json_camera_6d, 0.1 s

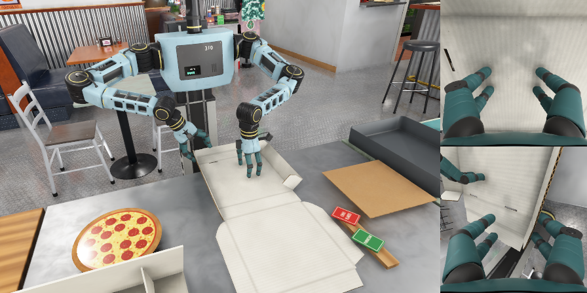R -77 13 1104, 52 65 55, -74 66 -9, 64, tips 18 -37 131, 19 44 131, -19 38 131, -19 -37 131. L 110 78 1072, 5 87 50, 29 46 -84, 69, tips 18 43 131, 19 -43 131, -19 -43 131, -19 42 131. Base. Camera 622, -5 -87 -50
{"right": {"position": [-0.077, 0.013, 1.104], "rotation": [0.427, 0.359, -0.830, -0.741, 0.665, -0.093], "gripper": 0.064, "thumb": [0.018, -0.037, 0.131], "index": [0.019, 0.044, 0.131], "middle": [-0.019, 0.038, 0.131], "ring": [-0.019, -0.037, 0.131]}, "left": {"position": [0.110, 0.078, 1.072], "rotation": [0.956, -0.185, 0.227, 0.289, 0.463, -0.838], "gripper": 0.069, "thumb": [0.018, 0.043, 0.131], "index": [0.019, -0.043, 0.131], "middle": [-0.019, -0.043, 0.131], "ring": [-0.019, 0.042, 0.131]}, "base": [0.000, 0.000, 0.000]}

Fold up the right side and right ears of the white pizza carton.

{"right": {"position": [-0.053, 0.007, 1.108], "rotation": [0.431, 0.353, -0.830, -0.737, 0.669, -0.098], "gripper": 0.048, "thumb": [0.018, -0.036, 0.131], "index": [0.019, 0.025, 0.129], "middle": [-0.019, 0.036, 0.130], "ring": [-0.019, -0.037, 0.131]}, "left": {"position": [0.110, 0.087, 1.078], "rotation": [0.956, -0.184, 0.228, 0.289, 0.462, -0.839], "gripper": 0.069, "thumb": [0.018, 0.043, 0.131], "index": [0.019, -0.043, 0.131], "middle": [-0.019, -0.043, 0.131], "ring": [-0.019, 0.043, 0.131]}, "base": [0.000, 0.000, 0.000]}
